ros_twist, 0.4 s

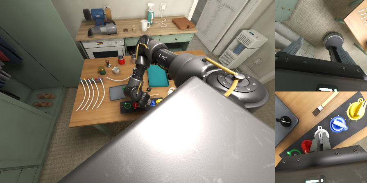R 342 -294 50, 20 -29 -93, -83 -56 0, 11. L 448 447 409, 0 0 -100, 0 -100 0, 110. Base. Head -38 57. Camera 104 -43 746, 42 -34 -84, -62 -78 0

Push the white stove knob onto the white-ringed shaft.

right_twist: {linear: {x: 0.000, y: 0.000, z: -0.001}, angular: {x: 0.00, y: 0.00, z: 0.00}}
right_gripper: {position: 0.000}
left_twist: {linear: {x: 0.000, y: 0.000, z: 0.000}, angular: {x: 0.00, y: 0.00, z: 0.00}}
left_gripper: {position: 0.110}
cmd_vel: {linear: {x: 0.000, y: 0.000}, angular: {z: 0.000}}
head: {pan: 0.00, tilt: 0.00}
